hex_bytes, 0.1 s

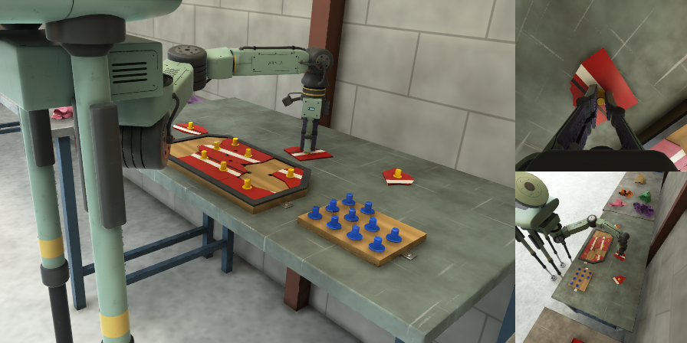R 171 420 1267, -1 100 0, -17 0 -99, 12. Base. Camera 446, 2 37 93, 100 -6 0

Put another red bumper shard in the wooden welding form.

7DE81075A8037FE81EFF5800800800
